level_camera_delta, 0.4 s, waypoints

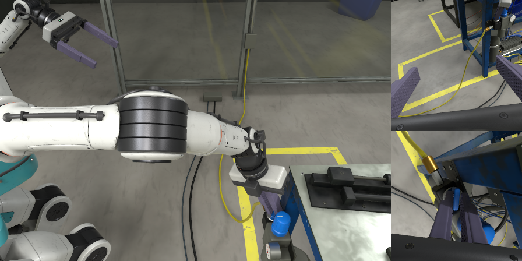R 207 675 457, 42 91 -3, 77 -37 -51, 12. L -288 432 865, 86 46 -25, -28 1 -96, 128. Camera 1328, 0 66 75, 100 0 0

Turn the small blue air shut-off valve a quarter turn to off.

R500503500539586497488 L501500500500500500500
